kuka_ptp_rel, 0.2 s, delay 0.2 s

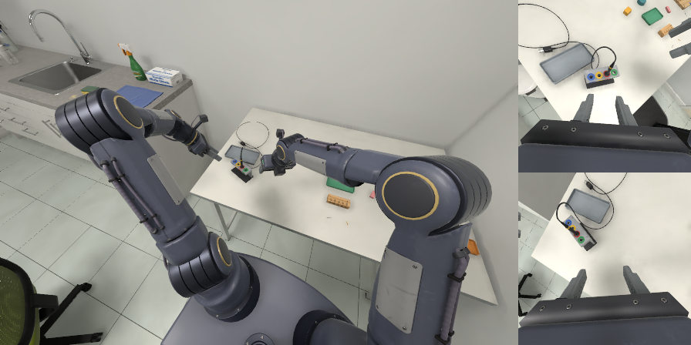R joints -43 53 3 81 -19 35 18, 462 217 180, 24 37 -90, 65 -75 -13, 68. L joints 49 21 3 91 23 59 -93, 427 455 178, 37 -43 -82, -58 -80 15, 40. Torso joints 528. Camera 39 39 735, 55 30 -78, 48 -88 0

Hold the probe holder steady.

R: PTP_REL {A1 2.41, A2 4.06, A3 3.17, A4 -1.78, A5 -1.97, A6 -4.73, A7 -6.20}
L: PTP_REL {A1 2.59, A2 4.95, A3 2.43, A4 -4.10, A5 2.27, A6 4.06, A7 -7.63}
